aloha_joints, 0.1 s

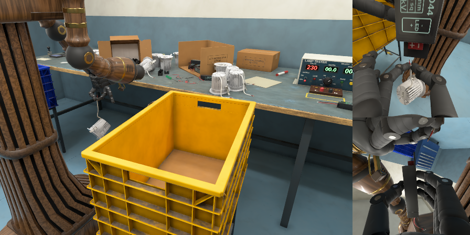R joints -6 -5 79 71 -104 138, 307 18 849, -32 93 -16, -86 -36 -36, 20, tips 0 -20 145, 23 17 146, 0 17 146, -23 18 146. L joints 27 -8 20 32 -105 -59, 304 24 735, -78 -52 -36, -55 83 -1, 0, tips 0 8 144, 23 -78 145, 0 -7 147, -23 -80 145. Torso joints 862. Camera -512 -957 1172, 78 47 -42, 51 -86 0
[0.471, -0.134, 0.347, 0.564, -1.830, -1.028, 0.00, 0.000, 0.008, 0.144, 0.023, -0.078, 0.145, 0.000, -0.007, 0.147, -0.023, -0.080, 0.145, -0.099, -0.082, 1.372, 1.231, -1.822, 2.410, 0.16, 0.000, -0.020, 0.145, 0.023, 0.017, 0.146, 0.000, 0.017, 0.146, -0.023, 0.018, 0.146, 0.862]

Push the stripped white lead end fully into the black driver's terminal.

[0.470, -0.133, 0.349, 0.566, -1.832, -1.027, 0.00, 0.000, -0.021, 0.125, 0.023, -0.078, 0.145, 0.000, 0.036, 0.113, -0.023, -0.080, 0.145, -0.094, -0.083, 1.369, 1.223, -1.825, 2.443, 0.04, 0.000, 0.009, 0.131, 0.023, -0.001, 0.138, 0.000, -0.001, 0.139, -0.023, 0.001, 0.139, 0.862]
